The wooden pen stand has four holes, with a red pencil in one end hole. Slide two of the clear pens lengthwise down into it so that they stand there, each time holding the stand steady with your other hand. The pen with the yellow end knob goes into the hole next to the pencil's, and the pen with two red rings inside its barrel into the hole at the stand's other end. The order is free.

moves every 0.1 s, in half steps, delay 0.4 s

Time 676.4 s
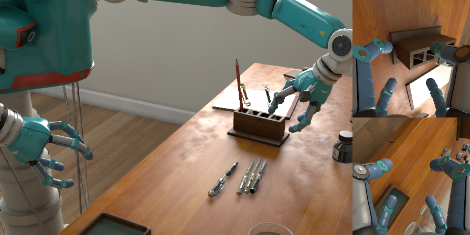C526 R449616439565568533575448458071t500458623i542500623m500542623r458500623e343582429 L564620497453584528413462470071t500542623i542500623m500457623r457500623e541558536

L509494497499500496500
hold
hold
hold
hold
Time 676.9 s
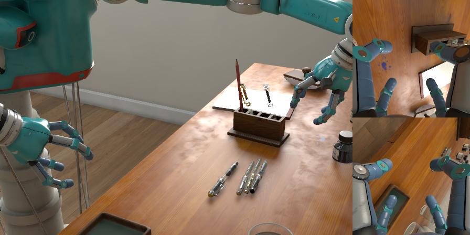C526 R449616439565568533575448458071t500458623i542500623m500542623r458500623e343582429 L573614491462590523409469472071t500542623i542500623m500457623r457500623e541556528

hold
hold
hold
hold
hold
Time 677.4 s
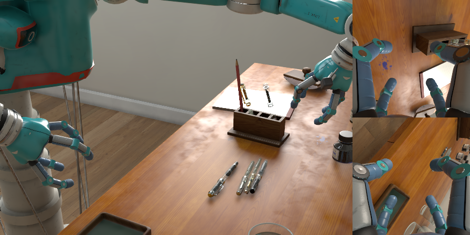C526 R449616439565568533575448458071t500458623i542500623m500542623r458500623e343582429 L573614491463590523409469472071t500542623i542500623m500457623r457500623e541556528

hold
hold
hold
hold
hold
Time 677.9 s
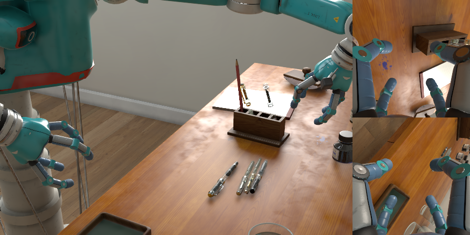C526 R449616439565568533575448458071t500458623i542500623m500542623r458500623e343582429 L573614491463590523409469472071t500542623i542500623m500457623r457500623e541556528

done
